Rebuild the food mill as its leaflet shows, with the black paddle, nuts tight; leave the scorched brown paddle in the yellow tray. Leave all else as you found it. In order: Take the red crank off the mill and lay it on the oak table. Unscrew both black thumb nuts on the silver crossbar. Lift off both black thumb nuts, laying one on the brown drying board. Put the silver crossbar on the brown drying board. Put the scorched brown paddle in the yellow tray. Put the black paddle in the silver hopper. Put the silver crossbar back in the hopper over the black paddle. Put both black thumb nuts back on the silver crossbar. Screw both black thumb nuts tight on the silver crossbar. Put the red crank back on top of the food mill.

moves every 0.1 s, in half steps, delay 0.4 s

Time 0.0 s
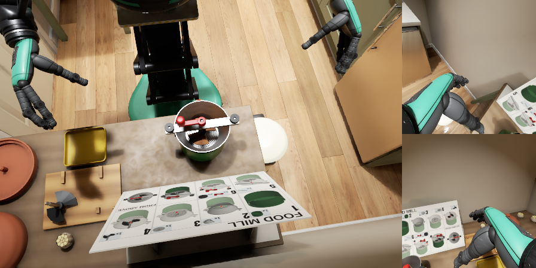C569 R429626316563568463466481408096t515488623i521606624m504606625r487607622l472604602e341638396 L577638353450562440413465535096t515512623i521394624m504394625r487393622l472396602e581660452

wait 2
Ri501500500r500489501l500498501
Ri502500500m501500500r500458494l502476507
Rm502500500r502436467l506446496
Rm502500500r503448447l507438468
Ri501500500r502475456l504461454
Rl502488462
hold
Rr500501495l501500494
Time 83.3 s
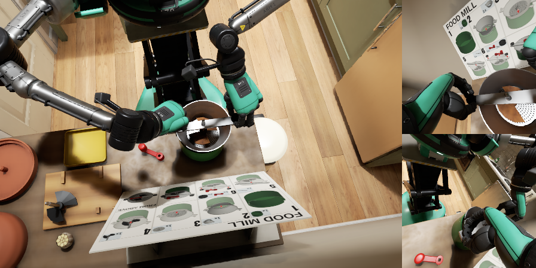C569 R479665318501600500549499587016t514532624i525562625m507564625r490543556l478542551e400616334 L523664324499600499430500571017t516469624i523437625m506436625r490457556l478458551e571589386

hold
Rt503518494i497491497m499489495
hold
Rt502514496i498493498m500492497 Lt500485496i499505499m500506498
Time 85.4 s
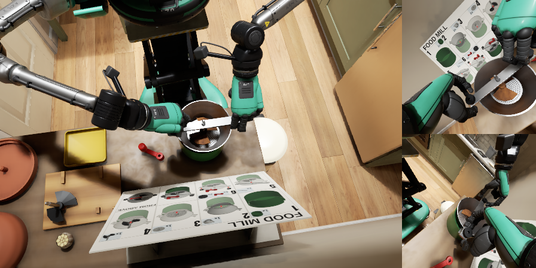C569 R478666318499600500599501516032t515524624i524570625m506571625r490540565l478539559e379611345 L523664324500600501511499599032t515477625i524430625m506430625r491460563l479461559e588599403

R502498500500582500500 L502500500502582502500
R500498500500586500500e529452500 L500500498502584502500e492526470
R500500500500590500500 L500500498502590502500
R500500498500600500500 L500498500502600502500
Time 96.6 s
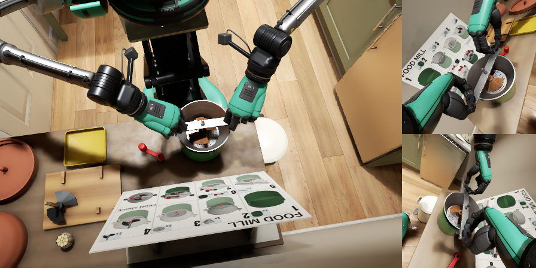C569 R479665318500600500600500498017t516531624i523563625m506563624r490543556l478542551e377607347 L523663324499600500530500595017t515468624i523437625m506436625r490458556l478458551e590601406

R500504500500404502500 L502500498498404498500e430462434
R500504500500424502500 L502500500500424498500
R500502500500446502500e551500482 L502500500500446498500
R500502500499470504500 L502500500500470498500
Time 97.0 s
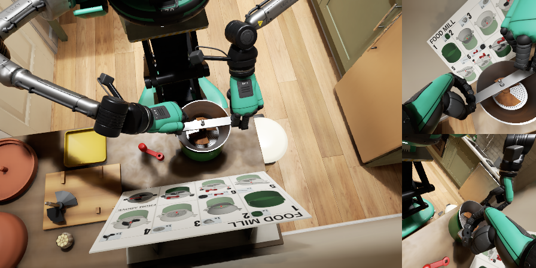C569 R479665318500600500577500564017t516531624i523563625m506563624r490543556l478542551e389613339 L523663324498600500460499592017t516468624i523437625m506436625r489458556l478458551e581592395

hold
hold
R500502500500500502500
hold
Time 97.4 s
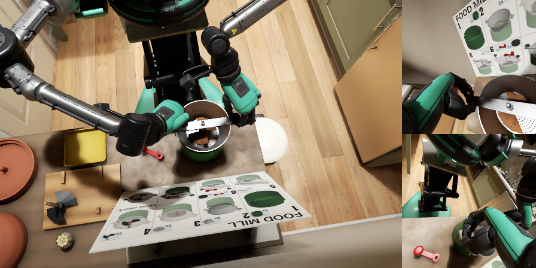C569 R479665318501600500545499589017t516531624i523563625m506563624r490543556l478542551e399614335 L523663324499600499427500568017t516468624i523437625m506436625r489458556l478458551e571589387

R500498500 L502494500
R498494500 L502490500
Lt500482494i499507498m500510496r500499500
R500496502
hold
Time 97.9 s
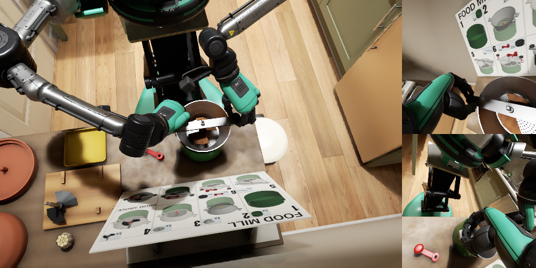C569 R479665318501600501544499590017t516531624i523563625m506563624r490543556l478542551e399614335 L523663324500600500426500567017t516468624i523437625m506436625r489458556l478458551e571588387

hold
R500482500t499517495 L500490500
R497468497500504500500 L500480500
R481470486500520500500 L502472500500504502500
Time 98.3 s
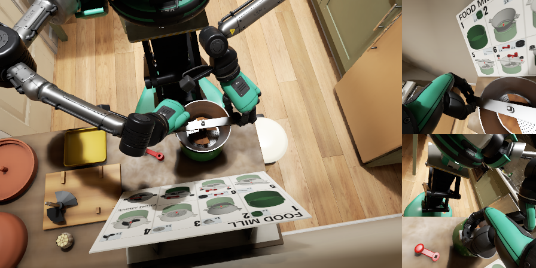C569 R479664318500600500544500590017t515531624i523563625m506563624r490543556l478542551e399614335 L523662324500600500426500567017t516468624i523437625m506436625r490457556l478458551e571588387

R463482474500538500500 L506472499499510506500
R448492464500552500500e438496523 L511482498496520507500
R443498459500558500500e430496532 L515492495494526511500
R442500457500562500500e431500534 L520498494495532515500
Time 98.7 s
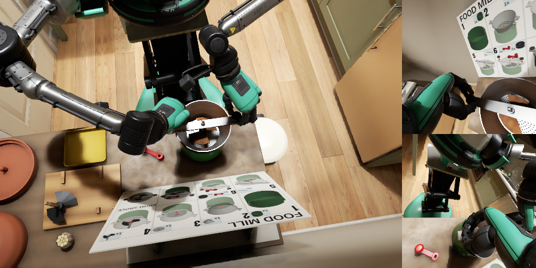C569 R478660317500600500547500588017t514531624i523563625m506563625r490543556l478542551e397613335 L523660324499600500426500568017t515468624i523437625m506436625r490457556l478458551e572588388

R442498457500562500500e435502537 L524498493494536517500
R442500457500562500500t502516494m500491496e439506538 L524500495492538517500
R442500457500564498500e440504542 L522498494490538516500
R440500456500564500500e449504538 L522498493493536515500
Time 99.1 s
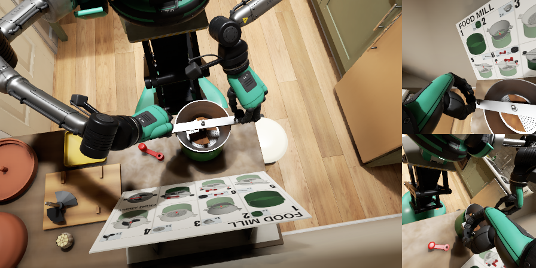C569 R467659309500600500576500565017t514532624i523563625m506564625r490543556l478542551e383612341 L525656323493600497438498578017t515468624i523437625m506436625r490457556l478458551e581591396

R440498456500562500500e453504539 L523496491493536515500
R440500456500562500500e461504541 L524500491492538517500
R440500456498562500500e463500539 L524504493492536519500
R442500457498562500500 L522518493491532523500
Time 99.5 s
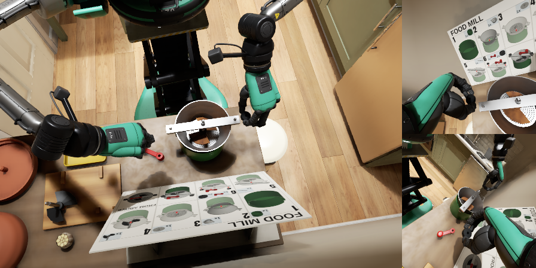C569 R455659300500600501597500524017t515531624i523563625m506563624r490543556l478542551e371613349 L530656321480598495462497592017t515468624i523437625m506436625r490457556l478458551e591600408

R442500457500562500500 L518536492491524525500
R442500455500562500500 L510558494492508527500
R440502454500562500500 L503574497494492527500
R442518457500562502500 L496582499496482528500
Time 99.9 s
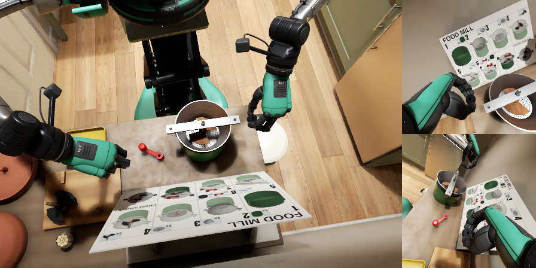C569 R443659291500600500598500479017t515531623i523563625m506563624r490543556l478542551e363614357 L534657319467595497487499599017t515468624i523437625m506436625r490457556l478458551e596610416

R447540460500560502500 L494582499496480528500
R459576471500550502500 L494578501496482526500
R474604480500538500500e498514502 L496570499497484522500
R486612489500526502500 L498558500498486518500
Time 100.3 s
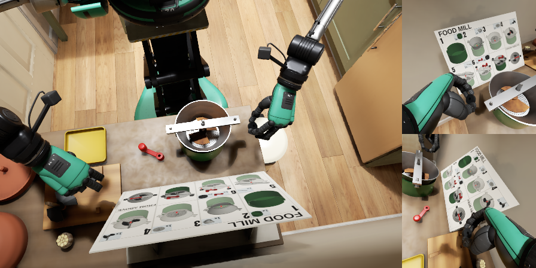C569 R430660281501600501578500438017t515531623i523563625m506563624r490543556l478542551e360615362 L536669318450586493490503599017t515468624i523437625m506436625r490457556l478458551e598618419

R491598492498518502500 L498546502499490516500
R496574499498512502500 L498532502497492512500
R498548500500506500500 L498520502498494508500
R500524502500502500500 Lt500483494i499506498m500511495
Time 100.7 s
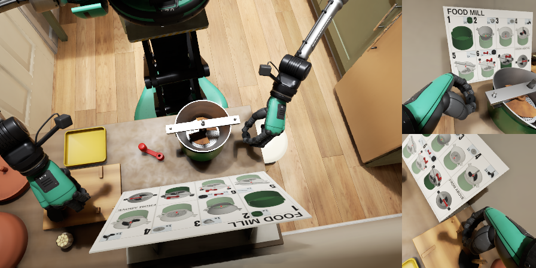C569 R423677275501600501553501415017t515531623i523563625m506563624r490543556l478542551e359618362 L534685317438577484477502597017t515468624i523437625m506436625r490457556l478458551e598624418

L500502500
hold
hold
R500506502
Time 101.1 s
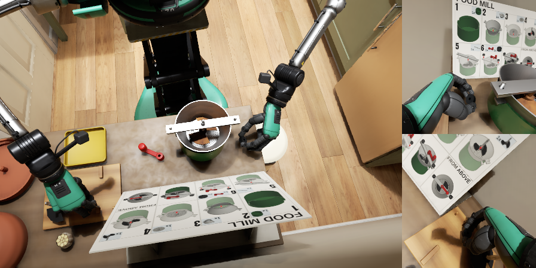C569 R422690275500600501547501412017t515531623i523563625m506563624r490543556l478542551e360620360 L534691317433571480472501596017t515468624i523437625m506436625r490457556l478458551e598628419

R500514502
R498516502
R498514502
R500508500
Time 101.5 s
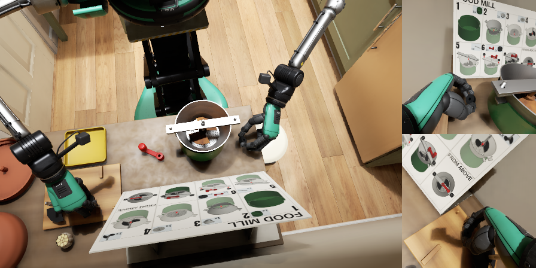C569 R422691275500600500547500412017t515531623i523563625m506563624r490543556l478542551e360621360 L534691317433571479472501596017t515469624i523437625m506436625r490457556l478458551e598628418

hold
hold
hold
R500500502500498500500t500508498i499496499m500496498
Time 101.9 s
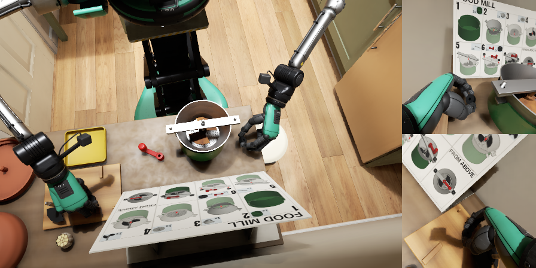C569 R422694275500600501547500412017t515531623i523563625m506563624r490543556l478542551e360621360 L534691317433572479472501596017t515469624i523437625m506436625r490457556l478458551e598628418

Rt500501500i500499500m500499500
Rt500499500i500501500m500501500
R500498500t500499500i500502500m500502500
R500482500t500498500i500503500m500502500
R500460500t500498500i500503500m500503500
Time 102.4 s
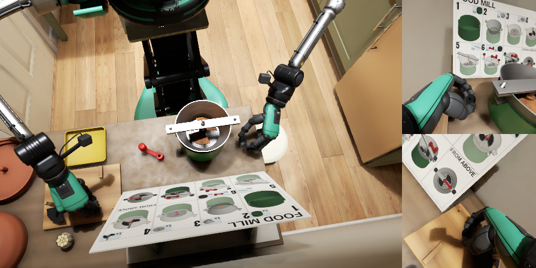C569 R422694275500600500548500412017t515531624i523563625m505564624r490543556l478542551e360621360 L534691317433571479472501596017t515469624i523437625m506436625r490457556l478458551e598628418

R505432503500502500500t500491500i500508500m500509500r500500503l501498502e494482509
R513410507500504500500t500490500i500509500m501510500r500499504l500499502e494478511
R520392512500506500500t500491500m501508501r500497505l500499504e498476510
R529384519500508500500i500504500r500498506l500499503e501472506
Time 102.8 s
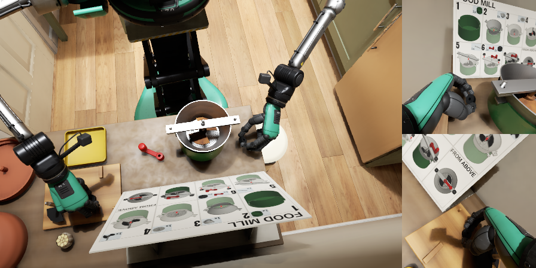C569 R422692275500600500547500412022t515529624i524566625m505566624r490543556l478542551e359621361 L534691317433572480472501596017t515469624i523437625m506436625r490457556l478458551e598628418

R547388527500508500500r500500504l501497504
R567406539500508500500r500501503l501498503
R589440550502510502500r500500502l501499504
R604472559502512500500e535458471
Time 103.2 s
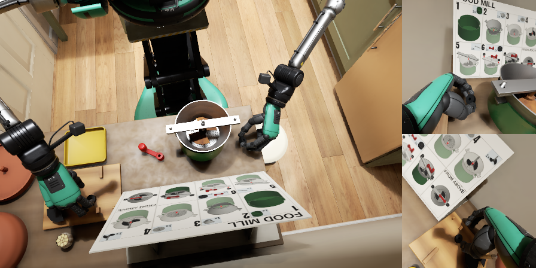C569 R425672277500600500544500410042t514519624i524575625m506576625r490541561l478541554e358616363 L534691317433571480472501596017t515469624i523437625m506436625r490457556l478458551e598628419

R611492563500510500500r500499501
R611496565500510500500r500500501
R611500565500510500500
R611500563500510500500e575456455
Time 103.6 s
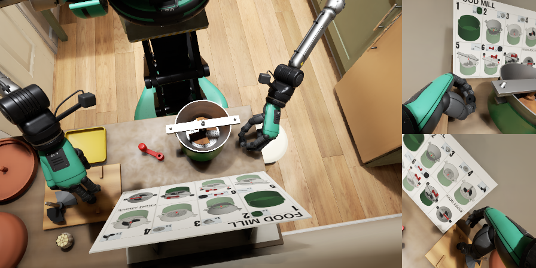C569 R440656286500600500538500407044t514518624i524576625m506576625r490541565l479539558e363609359 L534691317433572479472501596017t515469624i523437625m506436625r490457556l478458551e598628418

R613500563500510500500e589452456
R613498565500512500500e599454460
R613500565500510498500e608460466
R609502563500510498500e612468473
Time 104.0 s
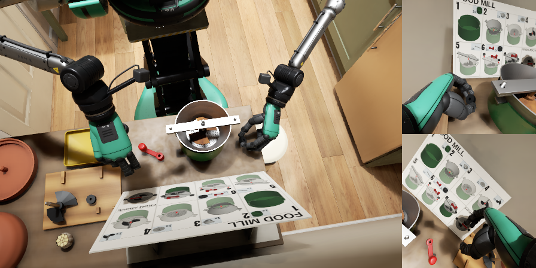C569 R463656299499600499531500405044t514517624i524576625m506576625r490540566l479539560e376600350 L534691317433572480472501596017t515469624i523437625m506436625r490457556l478458551e598628418

R596510556500510500500e607480478
R580524546500510500500e594492483
R551530529e564500489
R523530515500504498500e534506493
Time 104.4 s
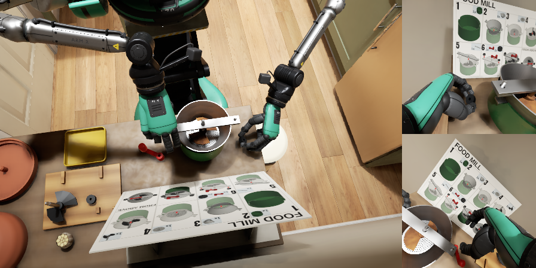C569 R486656313500600499523500403044t514517624i524576625m506576625r490540566l479539560e399591343 L534691317433572480472501596017t515469624i523437625m506436625r490457556l478458551e598628418

R505518505
hold
R500500500
hold
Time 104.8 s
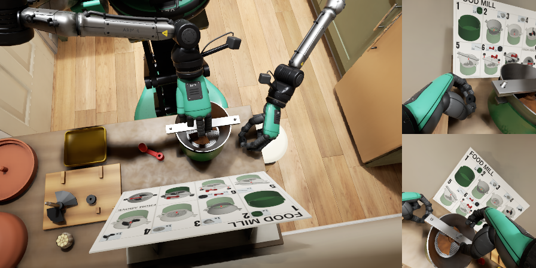C569 R501660321499600499518500402044t514517624i524576625m506576625r490540566l479539560e413591340 L534691317433571479472501596017t515469624i523437625m506436625r490457556l478458551e598628419

R500502500t501502500i500498500m500497500
R498514498t501505500i500495500m500495500
R498528498502500500500t501502500i500499500m500499500
R500534500t501508499i500497500m500497499r500500499l500501499
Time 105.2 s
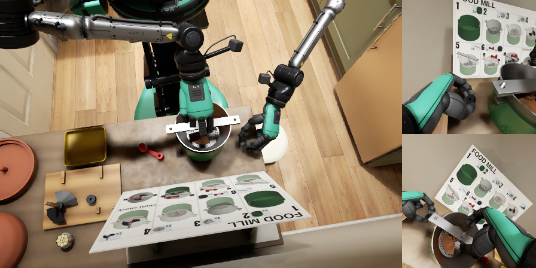C569 R501662322500600500517500401044t514517624i524576625m506576625r490540566l479539560e414591340 L534691317433572480472501596017t515469624i523437625m506436625r490457556l478458551e598628419

R500530500t500502500m500499500r500499500l500501500
R500518500t500505499i500496499m500496499r500500499l500500499 Lt501482494i500505499m499511495
Rt499498501i500499500m500499500r500500501l500500501
Rt500504500i500498500m500498500r500500499l500499500
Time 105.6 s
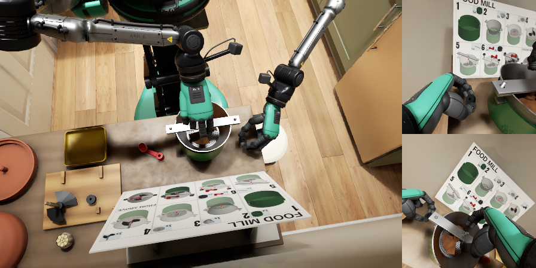C569 R501666321500600500517501401038t515521624i524573625m506573625r490540566l479539560e415594339 L534691317433572479472501596017t515469624i523437625m506436625r490457556l478458551e598628419

Rt500498501i500501501m500501501r500500501l500500501
Rt500501500i500499500m500498500
Rt500503500i500496500m500495500
Ri500495500
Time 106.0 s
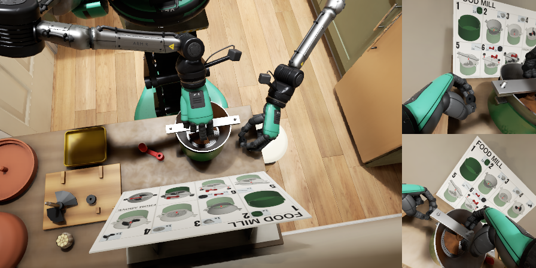C569 R501669321500600501517501401032t515524624i524571625m506570625r490540566l479539559e415595338 L534691317433571479472501596017t515468624i524437625m505436625r490457556l478458551e598628419

Ri500495500m500495500
Rt500503500i500495500m500495500
Rt499503500i500495500
Rt500502500i500499500m500499500
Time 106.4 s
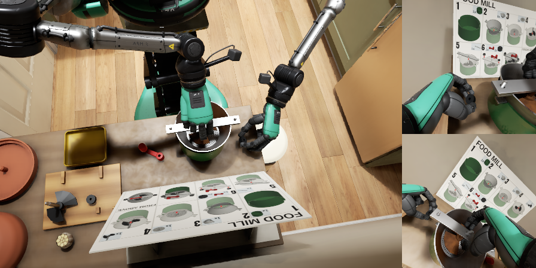C569 R501669321500600500517501401025t515527624i524567625m506566625r490540566l479539560e415595338 L534691317433571479472501596016t515468624i524438625m505436625r490457556l478458551e598628419

Rt501510497i499497498m500497498r500500498l500500498
Rt502517495i499494498m500494497r500500497l501500497
R500490502t502518494i499492497m499493496
R500480502t501517495i499491498m499491497r500500497l501501497
R500470500r500500497
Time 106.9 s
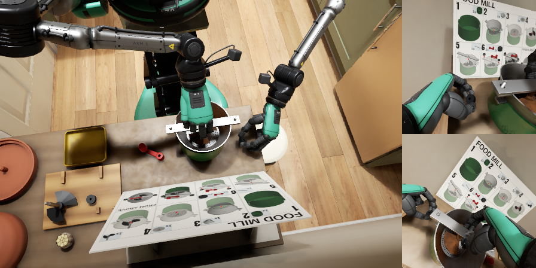C569 R501669321500600500517501401021t515528624i524564625m506564625r490540566l478539560e415595338 L534691317433571479472501596016t515468624i524438625m505436625r490457556l478458551e598628419

R500468500m500491497l500500498
R500468500i499491497r500500497l500500498e494482509
R498468500 Lt500484495i499503499m500512494
R498472502r500500497l500501498
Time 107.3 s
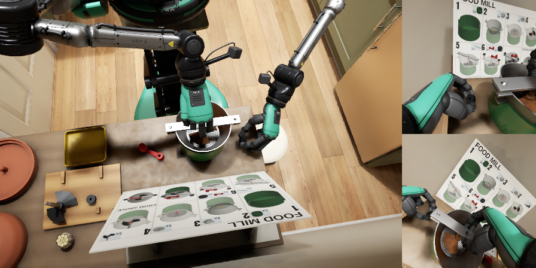C569 R501666321500600500517500401019t515530624i524564625m506564625r490540562l479540556e414593339 L534691317433571479472501596015t515468624i524439625m505436625r490457556l478458551e598628419

R500478502
R500486500r500501498l500501498
hold
hold
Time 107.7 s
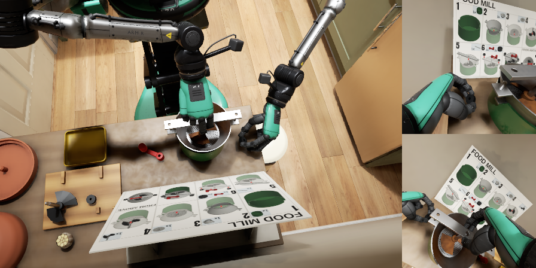C569 R501660322500600500517500401019t515529624i524563625m506563625r490540559l479540554e413591341 L534691317433571479472501596015t516468624i523439625m505436624r490457556l478458551e598628418

Rt502517495r499501499l500501499
R498498500
R485500495
R465500490r500502499
R440500483
R417498476e417508515
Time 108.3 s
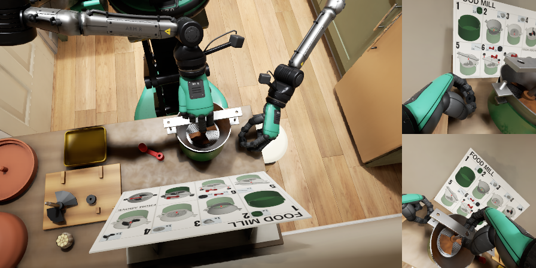C569 R501658321500600500517500401019t515529624i524563625m506563625r490541557l478542551e413590341 L534691317433571479472501596015t516468624i523439625m505436624r490457556l478458551e598628418

R399498468e398512525
R387498465498500500500e390524534 Lt499484494i500502499
R383500464498502502500e389530541
R385500465e396538547
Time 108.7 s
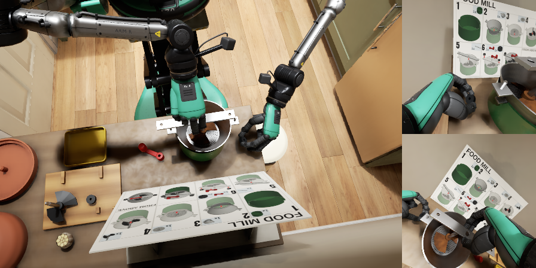C569 R492658319500600500517500401019t515529624i524563625m506563625r490543556l478542551e401592342 L534691317433571479472501596015t516468624i523439625m505436624r490457556l478458551e598628418

R385500465e400546554
R385500465e407552560
R385500463498500502500e416552566
R385500463
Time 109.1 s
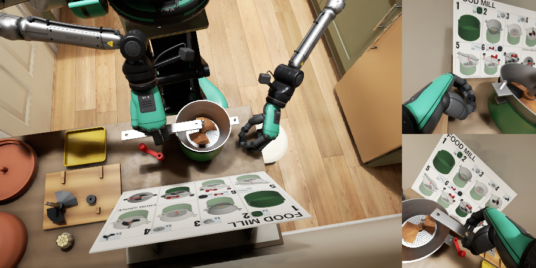C569 R469658311500600499516499401019t515529624i524563625m506563625r490543556l478542551e377598350 L534691317433571480472501596015t516468624i523439624m505436624r490457556l478458551e598628419

R385500465498502502500
R385504465
R393524467 Lt498484495
R404548469498500502500
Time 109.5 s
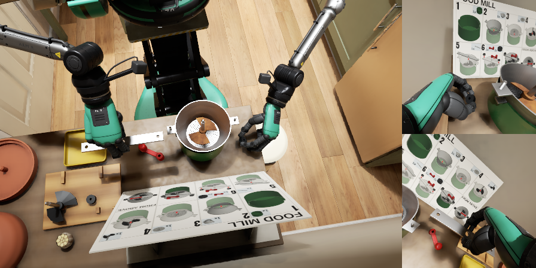C569 R445658303500600498516498401019t515529624i524563625m506563625r490543556l478542551e359609364 L534691317433571479472501596015t516468623i523439624m505436624r490457556l478458551e598628419

R431580477
R458600487
R479602493
R489590496
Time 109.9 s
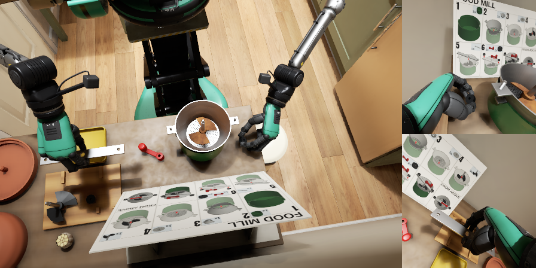C569 R421662295499600497516497401019t515529624i524563625m506563625r490543556l478542551e351622376 L534691317433571479472501596015t515468624i523439624m505436624r490457556l478458551e598628419

R494566499
R496542499
R500520500
hold
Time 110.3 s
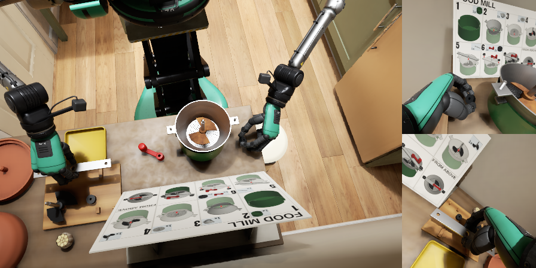C569 R413681292499600497516497401019t515529624i524563625m506563625r490543556l478542551e349626379 L534691317433572479472501596015t515468624i523439624m505435624r490457556l478458551e598628419

hold
R500498502
hold
R500500500
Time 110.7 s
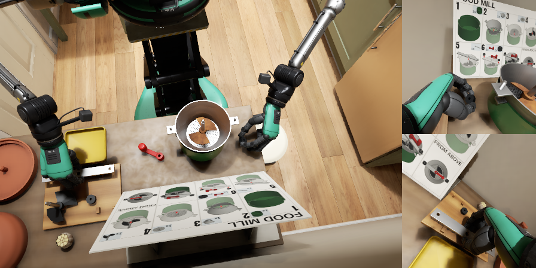C569 R412690292499600496516497401019t515529624i524563625m506563625r490543556l478542551e350627378 L534691317433572479472501596015t515468624i523439624m505435624r490457556l478458551e598628418

R502506500
R500512500
R500516500
R500514502
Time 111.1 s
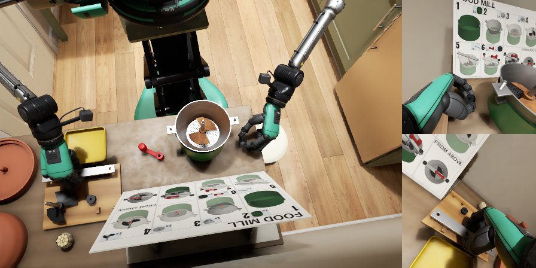C569 R412690292499600496516496401019t515529624i524563625m506563625r490543556l478542551e349627379 L534691317433572479472501596015t515468624i523439624m505435624r490457556l478458551e598628419

R500508502
hold
hold
R500500500502500500500t502513496i499494498m499493497
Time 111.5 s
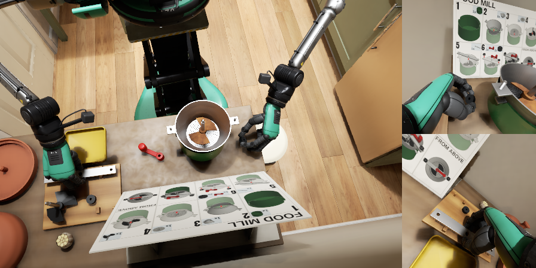C569 R412693292499600496516497401019t515529624i524563625m506563625r490543556l478542551e350627378 L534691317433572479472501596016t514468624i524439624m505436624r490457556l478458551e598628418

Rt501504499i500498499m500498499
Rt500499500i500501500m500501500
R500496500t500499500i500501500
R500482500t500498500i500502500m500502500
